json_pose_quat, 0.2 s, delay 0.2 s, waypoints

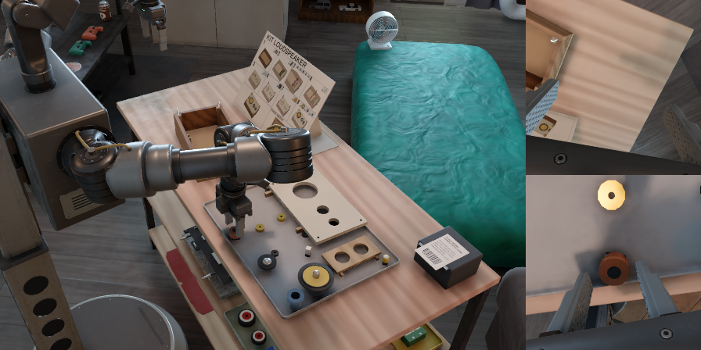R 382 -260 847, 0 0 -100, -4 -100 0, 47. L 503 384 1103, 0 0 -100, 0 100 0, 110. Base. Camera -167 -1147 1892, 45 62 -64, 81 -58 1
{"right": {"position": [0.382, -0.260, 0.847], "rotation": [0.001, -1.000, 0.022, 0.001], "gripper": 0.047}, "left": {"position": [0.503, 0.384, 1.103], "rotation": [0.001, 0.000, -1.000, 0.001], "gripper": 0.110}, "base": [0.000, 0.000, 0.000]}

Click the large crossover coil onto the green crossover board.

{"right": {"position": [0.383, -0.260, 0.834], "rotation": [0.001, -0.999, 0.035, 0.001]}, "left": {"position": [0.503, 0.383, 1.103]}, "base": [0.000, 0.000, -0.001]}
